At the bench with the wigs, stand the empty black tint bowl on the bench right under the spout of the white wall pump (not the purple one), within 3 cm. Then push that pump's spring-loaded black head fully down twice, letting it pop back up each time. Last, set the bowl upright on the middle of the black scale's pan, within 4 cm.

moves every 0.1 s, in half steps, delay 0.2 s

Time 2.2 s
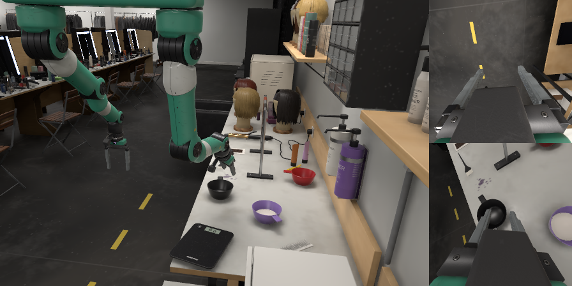C520 R523655586522576561575527440042e481593496 L394667608500600500599500485080e388563565

R500536500e500536500 L500536500e500538498
R500554500e500548502 L500554500e499562490
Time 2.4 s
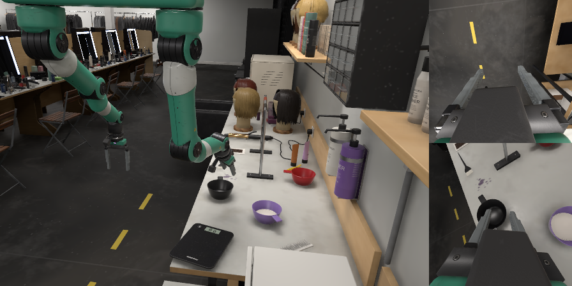C520 R523655586522576561575527440042e481593496 L394667608500600500599500485080e388563565

R500564500e502556502 L500564500e498572488
R500566500e502558502 L500566500e499572490
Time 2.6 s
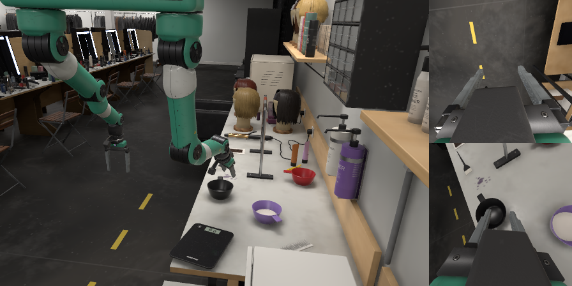C520 R523659586522576561575527440042e481596497 L394670608500600500599500485080e388565565

R500558500e500560500 L500560502e500560500
R500542500e498552498 L500544502e502536512
